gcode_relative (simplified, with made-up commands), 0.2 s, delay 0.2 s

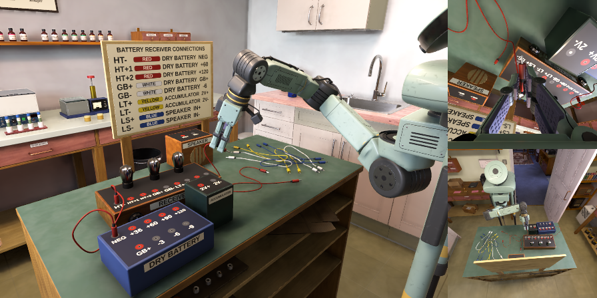R 638 280 195, 38 9 -92, -47 88 -11, 10. Base. Camera 26 837 482, 68 -64 -35, -68 -73 1

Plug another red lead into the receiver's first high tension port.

G91 G1 X24.5 Y51.3 Z3.7 A2.4 B-3.6 C-2.3 S0.0
